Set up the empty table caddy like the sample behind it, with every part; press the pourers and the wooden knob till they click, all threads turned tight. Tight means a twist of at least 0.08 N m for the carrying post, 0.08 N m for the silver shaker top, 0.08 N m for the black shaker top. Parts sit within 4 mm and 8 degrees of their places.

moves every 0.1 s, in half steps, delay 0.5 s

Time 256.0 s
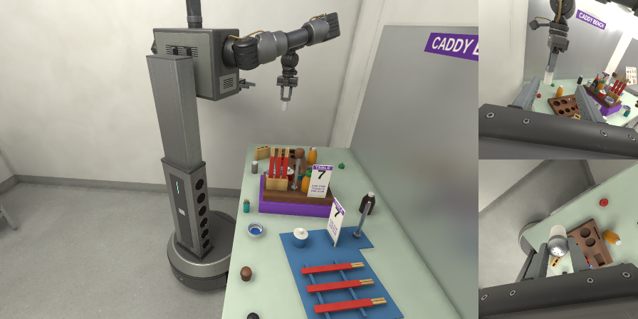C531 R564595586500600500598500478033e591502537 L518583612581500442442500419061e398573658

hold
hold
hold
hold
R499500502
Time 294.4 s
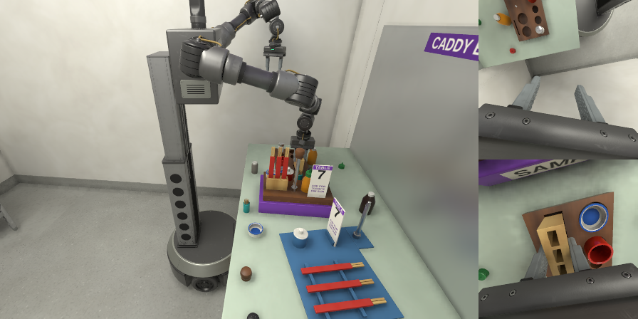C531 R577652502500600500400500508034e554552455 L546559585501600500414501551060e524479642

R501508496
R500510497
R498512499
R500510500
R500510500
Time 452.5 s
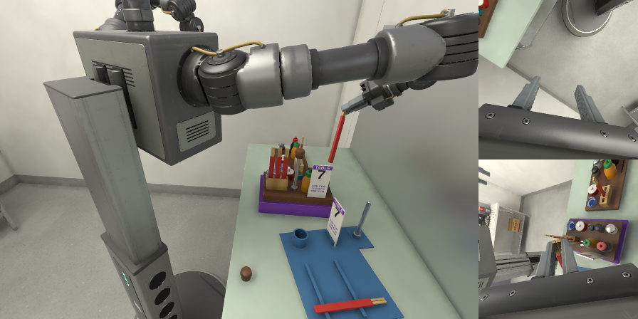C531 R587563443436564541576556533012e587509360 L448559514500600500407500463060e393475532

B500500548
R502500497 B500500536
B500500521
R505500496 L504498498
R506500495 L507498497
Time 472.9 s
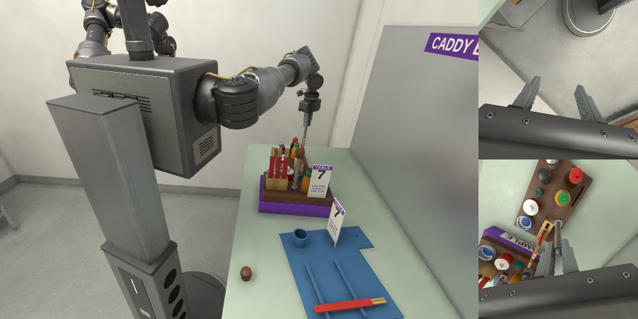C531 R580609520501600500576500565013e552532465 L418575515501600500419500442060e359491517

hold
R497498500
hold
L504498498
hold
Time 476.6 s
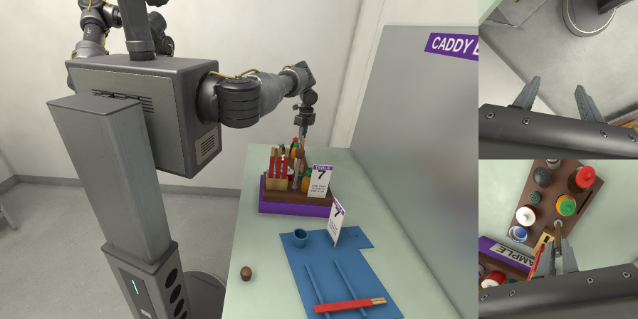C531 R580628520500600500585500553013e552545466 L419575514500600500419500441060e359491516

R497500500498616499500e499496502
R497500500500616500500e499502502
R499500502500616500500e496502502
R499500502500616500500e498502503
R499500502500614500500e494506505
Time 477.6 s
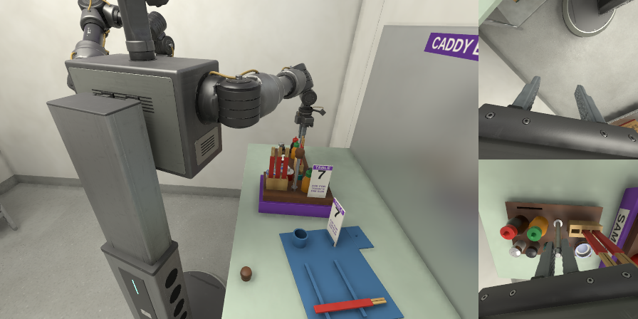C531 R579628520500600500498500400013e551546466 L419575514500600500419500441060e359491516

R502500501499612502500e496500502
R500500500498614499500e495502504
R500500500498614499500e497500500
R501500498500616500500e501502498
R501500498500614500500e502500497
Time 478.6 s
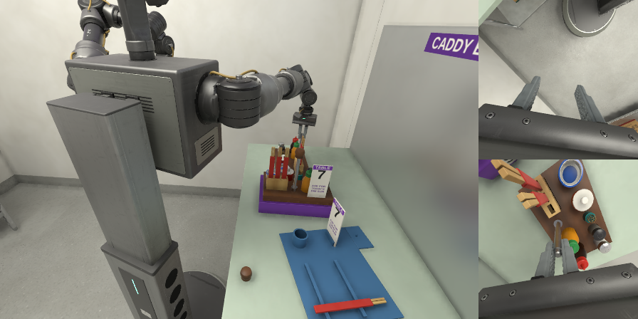C531 R580628520500600500417500556013e549547467 L419575514500600500419500441060e359491516

hold
hold
hold
R500500500500500500511
hold
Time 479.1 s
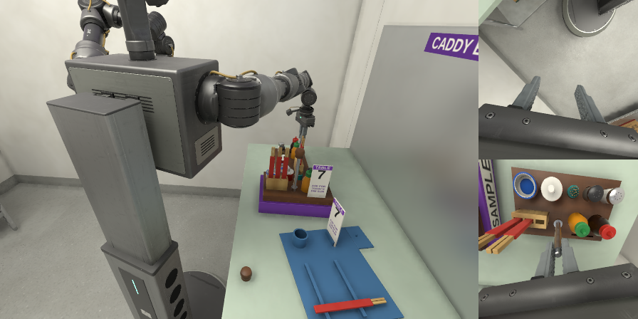C531 R580628520500600500476500597013e545550469 L419575514500600500419500441060e359491516

hold
hold
R500500500500492500500
R500500500500452500500
R499500502500410500500
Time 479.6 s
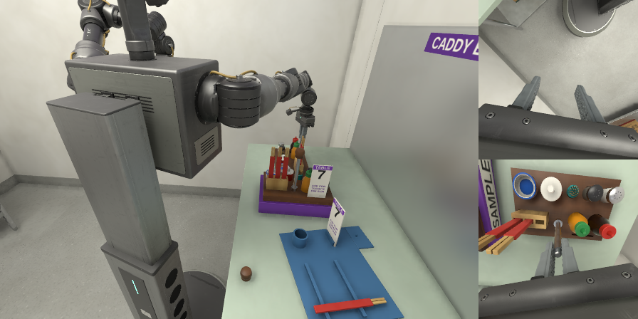C531 R580628520500600500476500597021e545550469 L419575514500600500419500441060e359491516

R500500500500390500500
R498500499500388500500
R498498499500388503500
R497500500500388503500
R497500500500388500500e503492500
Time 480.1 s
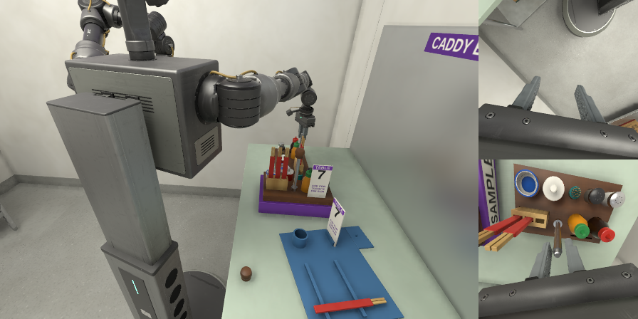C531 R580629520500600500453500588024e548547468 L419575514500600500419500441060e359491516

R497498500500388500500e499498502
R498500499500386500500e498500499
R500500497502386501500e506500499
R500500497502386501500e504502498
R500500497500388500500e500500500
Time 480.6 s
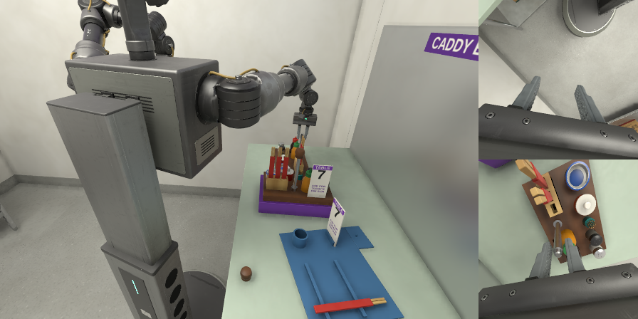C531 R580629520499600500400499502024e553542465 L419575514500600500419500441060e359491516

R498498499500386500500e500496500
R498500499500388500500e503498500
R501500498502386501500e504502498
R501500498502386501500e505498496
R501500498500386500500e503494500
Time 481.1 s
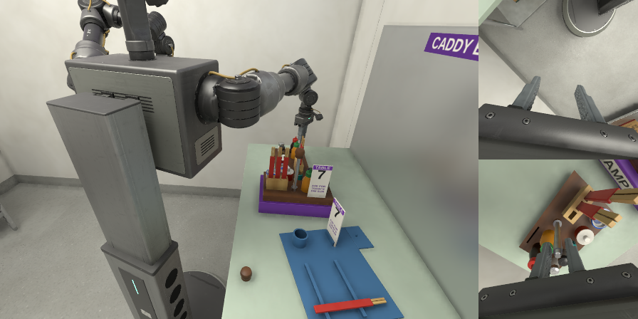C531 R580629520499600500450500413024e553542465 L419575514500600500419500441060e359491516

R501500498500386500500e500498500
R500498500502386501500e502500497
R501498498502388501500e504504498
R501502498500388500500e498502499
R503502500500386500500e500498500
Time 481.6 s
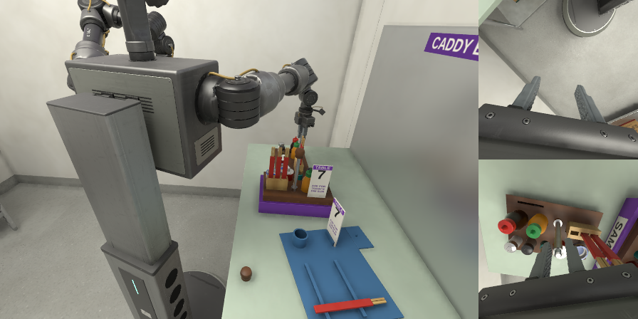C531 R580629520500600500542500409024e554541465 L419575514500600500419500441060e359491516

R502498501502386501500e501500498
R500498500502394501500e501504498
R500498500500434500500
R501502498
hold
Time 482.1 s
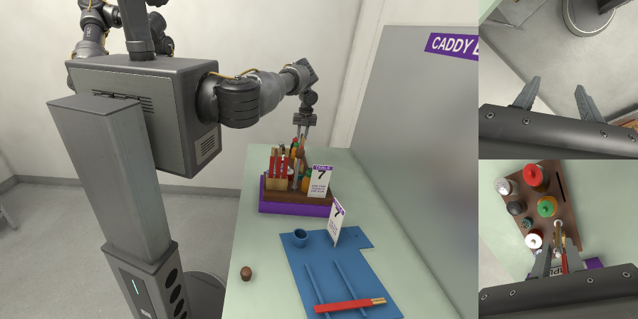C531 R580629520500600500600500504024e554541464 L419575514500600500419500441060e359491516

hold
R500500500500500500476
hold
hold
hold
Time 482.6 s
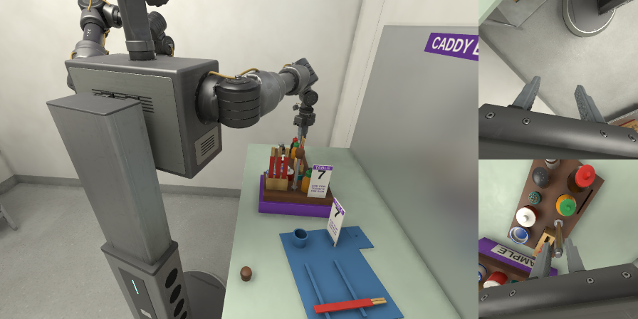C531 R580629520500600500579500561024e554541465 L419575514500600500419500441060e359491516

R500498500500508500500
R500498500500548500500
R498498499500590500500
R498498499501608498500
R497500500500614500500e490516507
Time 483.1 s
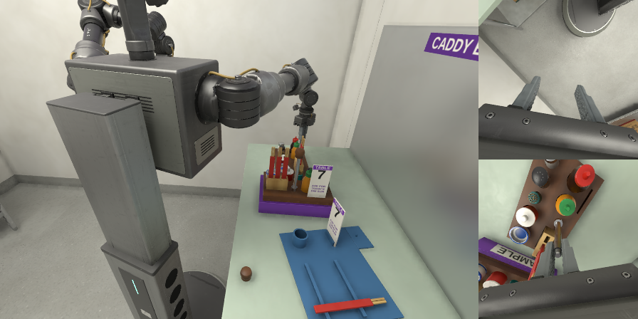C531 R580629520500600500579500561013e554542465 L419575514500600500419500441060e359491516

R497500500500614500500e494506505
R497500500500614500500e500500500
R499500502500612500500e500500500
R499500502500612500500e498502499
R499500502498614499500e494500505
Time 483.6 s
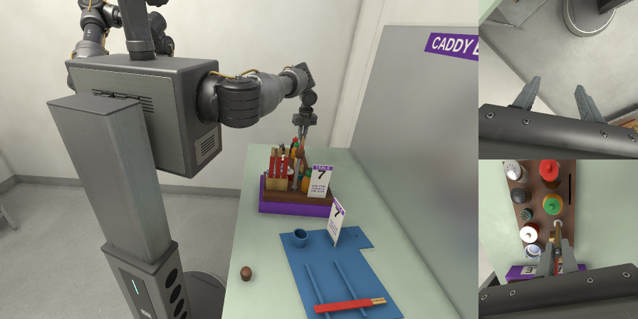C531 R580629520500600500599500488013e552545466 L419575514500600500419500441060e359491516

R499500502498614499500e492500504 L500500500
R500500500500614500500e496506502
R500500500500612500500e496506502
R500500500498612499500e495500504
R500500500498614499500e495500504
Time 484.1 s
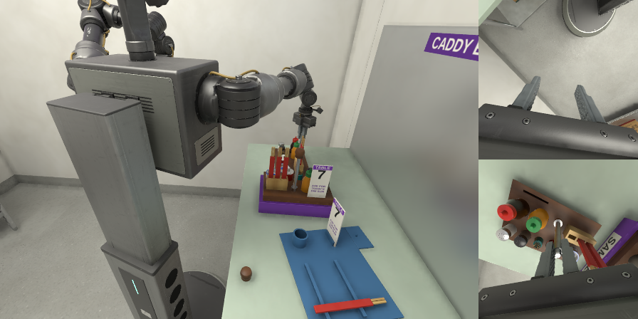C531 R580629520500600500548500412013e552546466 L419575514500600500419500441060e359491516

R500500500498614499500e495500504
R500500500498612499500e494502505
R500500500498612499500e494502505
R501500498500614500500e493506503
R501500498500614500500e493508503
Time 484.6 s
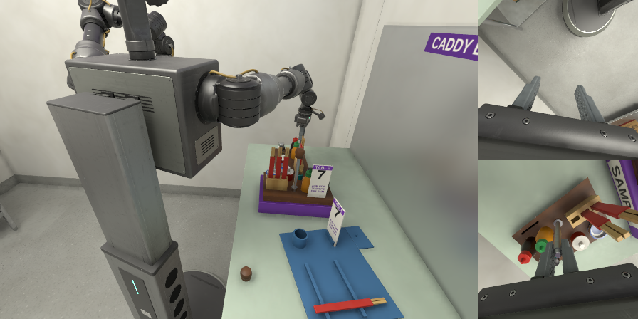C531 R579629520500600500446500416013e550546467 L419575514500600500419500441060e359491517

R501500498499612502500e496504502
R501500498499612502500e500500500
R501500498500614500500e493506503
R501500498500616500500
R501500498499608502500
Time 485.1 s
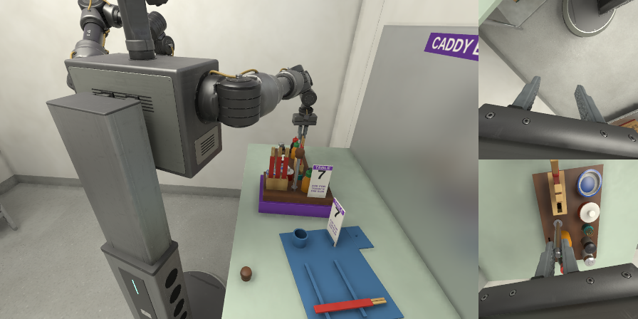C531 R580629521500600501402500518013e549547467 L419575514500600500419500441060e359491517

R498498499500564500500
R498498499500524500500
hold
hold
R500498500500498500511
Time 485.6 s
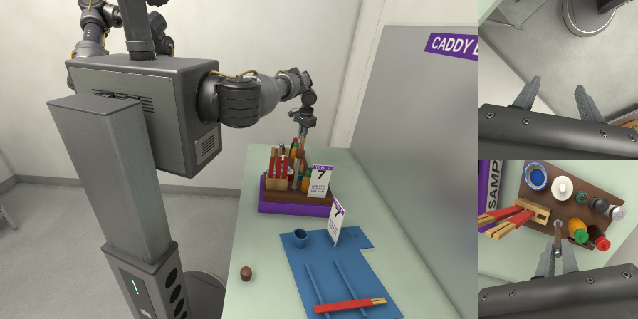C531 R580629520500600500466500594013e545550469 L419575514500600500419500441060e359491517

hold
hold
hold
R498500499500492500500
R498500499500452500500
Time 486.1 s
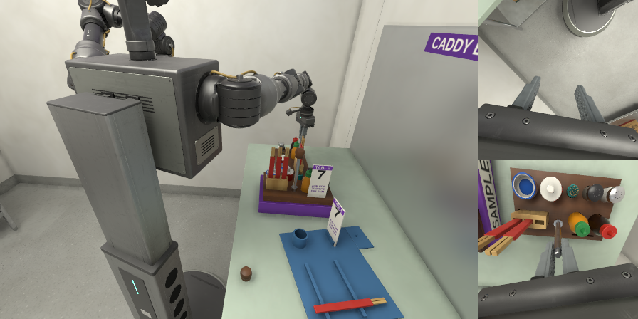C531 R580629520500600500476500597013e545551470 L419575514500600500419500441060e359491517

R500500500500410500500
R499500502500390500500
R500500500500388500500
R499500502502386501500
R497500500499388502500
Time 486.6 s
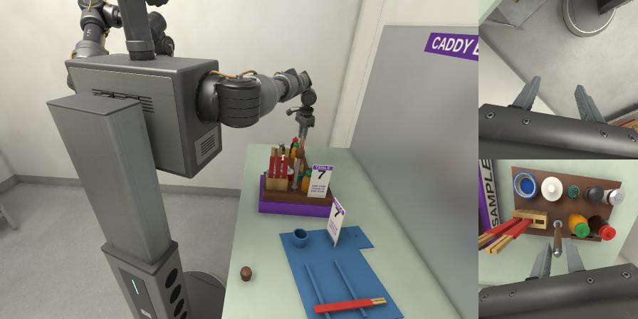C531 R580629520500600500462500592024e546550469 L419575514500600500419500441060e359491517

R497498498500388500500e509488494
R497500498500388500500
R498500499502386501500e507498497
R498498499502386501500e501502498
R501500498500388500500
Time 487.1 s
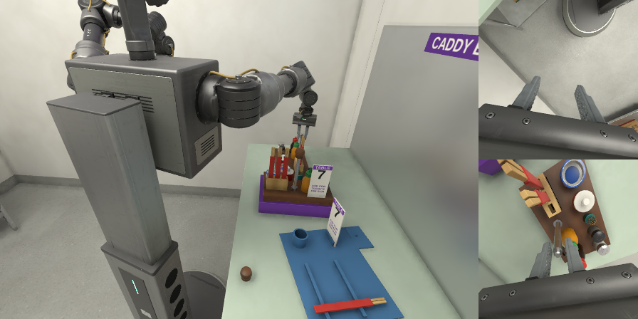C531 R580629521500600500403500522024e552544466 L419575514500600500419500441060e359491517

R498500499500388500500e502498501
R497500498500386500500e502502497
R501498498500386500500e503498500
R501498498500386500500e498498499
R500500497500386500500e503502502
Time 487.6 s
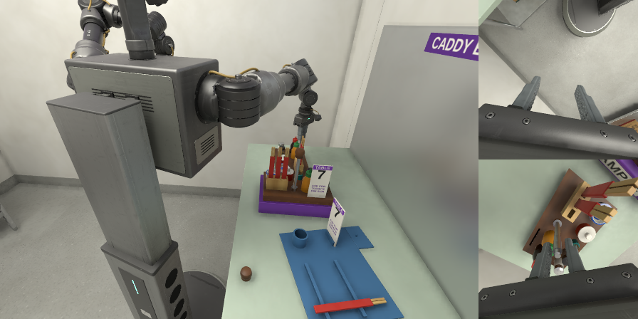C531 R580629520500600500441500419024e553541465 L420575514500600500419500441060e359490517

R501500498502388501500e504502495
R501500498502386501500e507502497
R501500498500386500500
R503500500500386500500e499498502
R503500500500386500500e498506503
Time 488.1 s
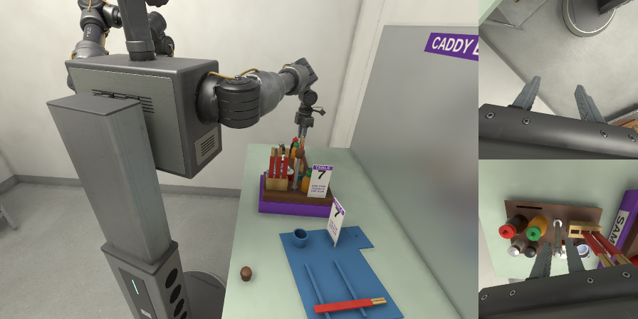C531 R579629520500600500542500409024e554541465 L419575514500600500419500441060e359491516

R500500500500388500500e499504502
R503500500500388500500e500500500
R502500501502394501500e501502498
R500500500500434500500
R501500498500476500500
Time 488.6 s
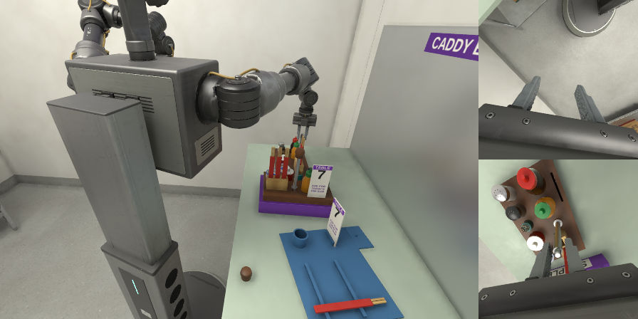C531 R580629520500600500600500494024e554541464 L419575514500600500419500441060e359491516

R500498500
R500498500500500500500
R500500500500500500476
R500500500
hold
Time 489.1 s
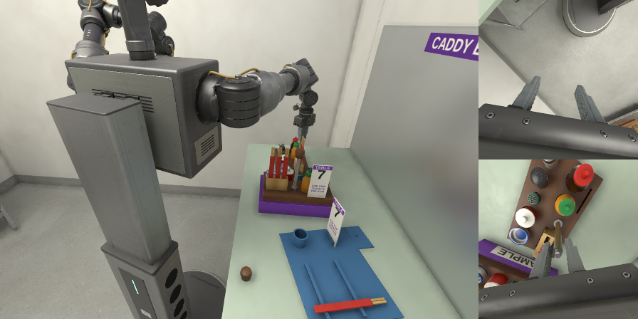C531 R580629520500600500579500561024e554542464 L419575514500600500419500441060e359491517

hold
hold
hold
R500500500500508500500
R498500499500548500500
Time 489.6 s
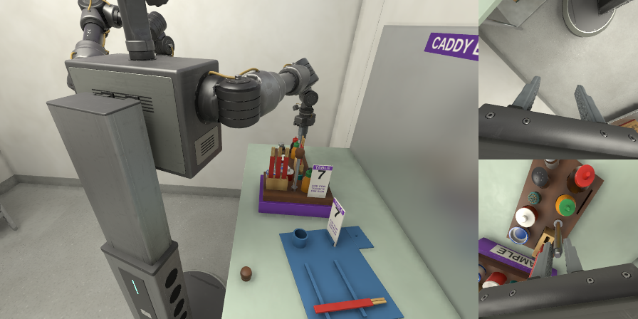C531 R580629520500600500579500561013e554541464 L419575514500600500419500441060e359491517

R498500499500590500500
R498500499500610500500
R498500499500612500500e490518507
R498500499500612500500e498506503
R497500500500614500500e496504502
R497500500500612500500e496502502
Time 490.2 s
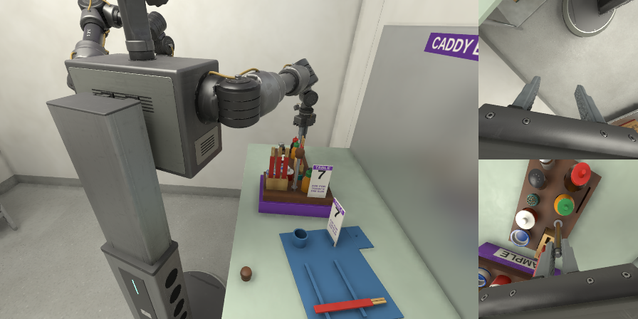C531 R580629520500600500587500549013e554542464 L419575514500600500419500441060e359491517

R497500500498612499500e494498501
R497500500500614500500e497500500
R497500500500614500500e496504502
R499500502499612502500e495500504
R499500502499612502500e494500501
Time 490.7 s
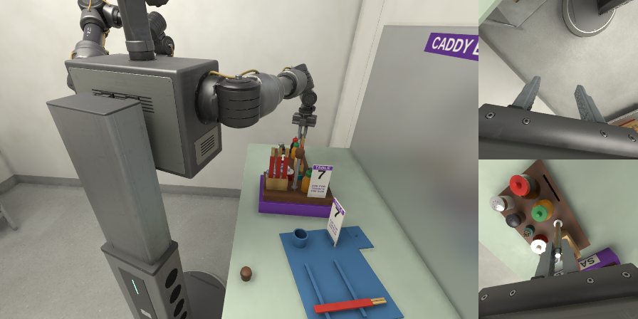C531 R580629520500600500580500440013e551546466 L419575514500600500419500441060e359491516

R499500502498614499500e494500505
R500500500498612499500e491504506
R500500500500614500500e492508504
R500500500500614500500e493506503
R500500500499612502500e495502504
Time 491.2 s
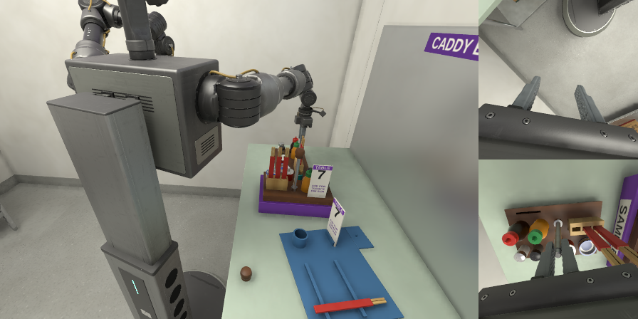C531 R580629520500600500496500400013e551546466 L419575514500600500419500441060e359491517

R500500500499612502500e496502502
R500500500500614500500e497504500
R501500498500614500500e500502500
R501500498499614502500e500500500
R501500498499614502500e495504504
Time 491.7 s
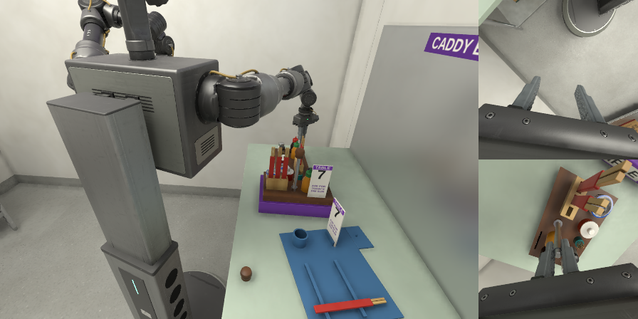C531 R580629521500600500406500465013e549547467 L419575514500600500419500441060e359491517

R501500498500614500500
R501500498500606500500
R500500500500566500500
R500500500500522500500
hold
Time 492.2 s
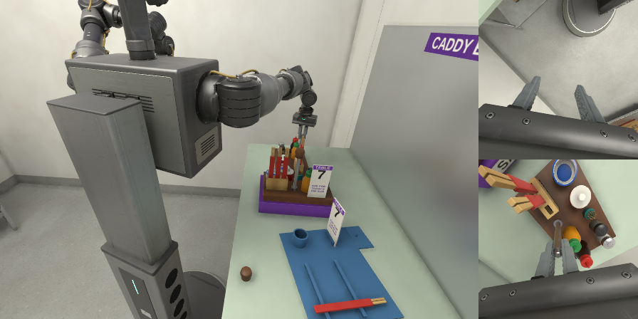C531 R580629520500600500424500565013e548548468 L419575514500600500419500441060e359491517

hold
R500500500500500500511
hold
hold
hold
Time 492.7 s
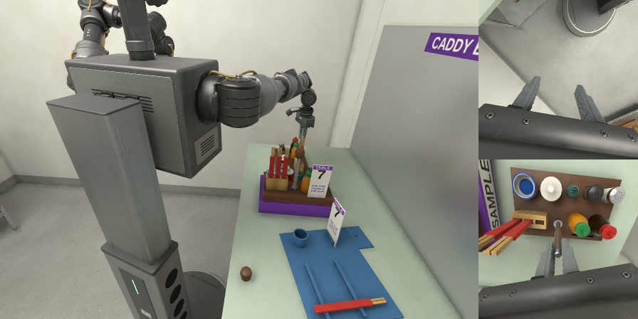C531 R580629520500600500476500597013e545551470 L419575514500600500419500441060e359491517

R500498500500492500500
R500498500500452500500
R500500500500410500500
R499500502500392500500
R497500500500386500500
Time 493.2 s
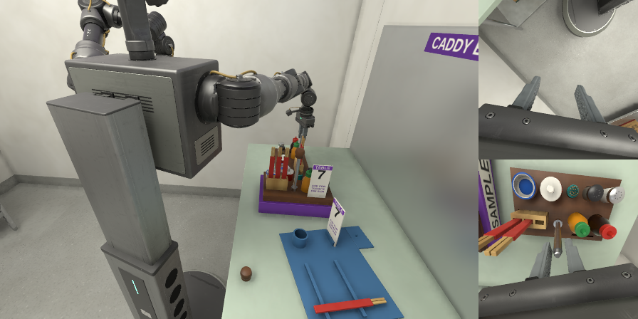C531 R580629520500600500476500597024e545551470 L419575514500600500419500441060e359491517

R497498500500388500500
R498500499499388502500
R498500499500386503500e506488495
R496500499502386501500e506498495
R498498499502388501500e503502500
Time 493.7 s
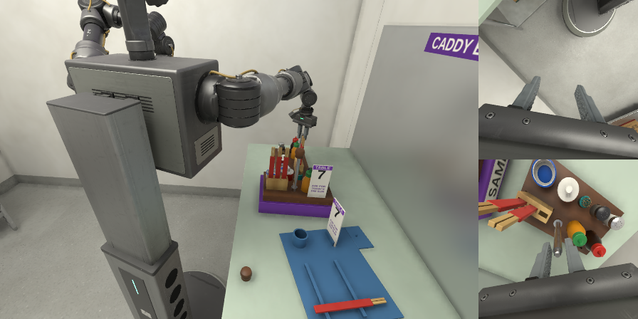C531 R580629521500600500421500561024e551545466 L419575514500600500419500441060e359491517

R500500497500388500500e500500500
R498500499500386500500e499498502
R498498499500386500500e500496500
R498498499500386500500e503496500
R501500498502388501500e502500497
